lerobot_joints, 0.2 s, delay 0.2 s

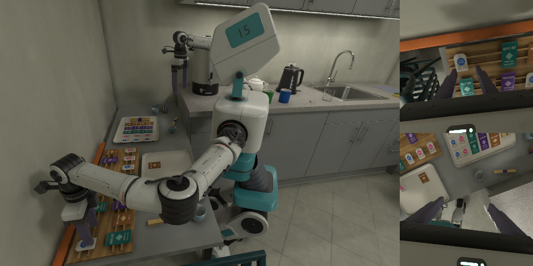R joints 152 30 -123 89 -39 97 -134, 404 -175 331, 0 0 -100, 0 -100 0, 128. L joints 119 82 -119 86 -86 90 -146, 407 546 56, 0 -1 -100, 51 -86 1, 53. Torso joints 231. Base. Camera -18 832 650, 25 -84 -48, -95 -31 5
{"right_j1.pos": 152.1, "right_j2.pos": 29.5, "right_j3.pos": -123.3, "right_j4.pos": 88.6, "right_j5.pos": -39.4, "right_j6.pos": 97.1, "right_j7.pos": -133.9, "right_grip.pos": 100, "left_j1.pos": 118.7, "left_j2.pos": 82.0, "left_j3.pos": -119.3, "left_j4.pos": 86.2, "left_j5.pos": -85.5, "left_j6.pos": 89.6, "left_j7.pos": -146.3, "left_grip.pos": 42, "t1.pos": 231.3, "forward.pos": 0.0, "left.pos": 0.0, "turn_left.pos": 0.0}

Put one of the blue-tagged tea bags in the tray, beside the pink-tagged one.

{"right_j1.pos": 152.1, "right_j2.pos": 29.5, "right_j3.pos": -123.3, "right_j4.pos": 88.4, "right_j5.pos": -39.4, "right_j6.pos": 97.3, "right_j7.pos": -134.0, "right_grip.pos": 100, "left_j1.pos": 117.6, "left_j2.pos": 80.7, "left_j3.pos": -120.4, "left_j4.pos": 81.3, "left_j5.pos": -85.2, "left_j6.pos": 87.6, "left_j7.pos": -150.2, "left_grip.pos": 42, "t1.pos": 230.6, "forward.pos": -0.2, "left.pos": 0.0, "turn_left.pos": 0.0}
